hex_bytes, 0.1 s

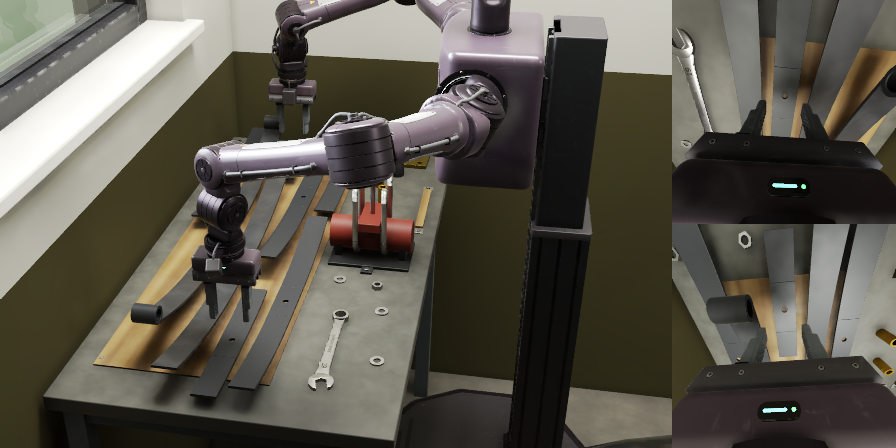R -112 883 2129, 0 100 0, 98 0 -18, 50. L -193 908 1347, 0 100 0, -98 0 19, 50. Base. Camera 988, 0 48 88, 100 1 0

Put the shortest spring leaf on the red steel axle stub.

7FD80784B8008008008BD8008008008008008008B9800800800
